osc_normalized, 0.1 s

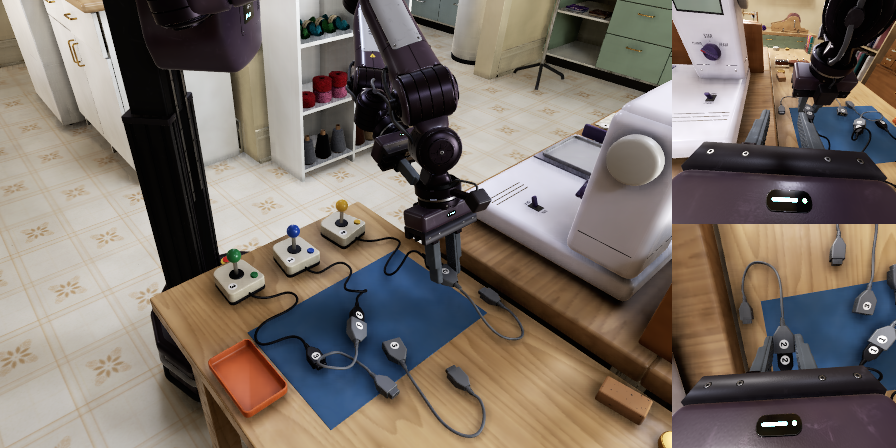R 543 -456 62, 19 -22 -96, -76 -65 0, 29. L 522 -313 139, 57 -77 -28, -81 -59 -1, 40. Camera 423 -1068 604, -8 80 -60, 99 10 1

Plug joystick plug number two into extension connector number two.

[-0.024, -0.042, -0.055, -0.029, -0.018, 0.011, 1.00, 0.000, -0.003, -0.001, 0.000, 0.000, 0.000, 0.28]
